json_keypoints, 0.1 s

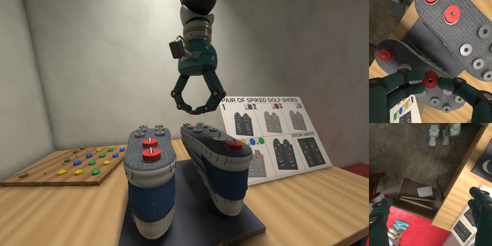R 413 -152 346, 0 0 -100, 1 100 0, 126, tips 0 -75 146, 12 74 147, -12 74 147. L 390 255 223, -1 1 -100, -18 98 1, 18, tips 0 19 129, 12 -16 131, -12 -16 131. Base. Head 46 11. Camera 171 66 256, 68 70 -19, 72 -70 0
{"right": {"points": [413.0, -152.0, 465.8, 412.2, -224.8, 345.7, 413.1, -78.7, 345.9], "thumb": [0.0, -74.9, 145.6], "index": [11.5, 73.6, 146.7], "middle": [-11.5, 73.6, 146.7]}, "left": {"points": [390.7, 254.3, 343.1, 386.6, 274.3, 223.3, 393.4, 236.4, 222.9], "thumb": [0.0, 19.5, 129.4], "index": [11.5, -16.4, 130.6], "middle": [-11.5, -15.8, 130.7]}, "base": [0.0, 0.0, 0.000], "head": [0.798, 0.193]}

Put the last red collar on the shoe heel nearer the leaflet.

{"right": {"points": [412.5, -151.7, 466.6, 412.0, -224.5, 346.4, 412.8, -78.4, 346.8]}, "left": {"points": [404.0, 214.8, 340.1, 401.0, 226.5, 220.2, 407.1, 203.8, 220.1], "thumb": [0.0, 15.6, 128.0], "index": [11.5, -12.4, 128.6], "middle": [-11.5, -11.9, 128.7]}}
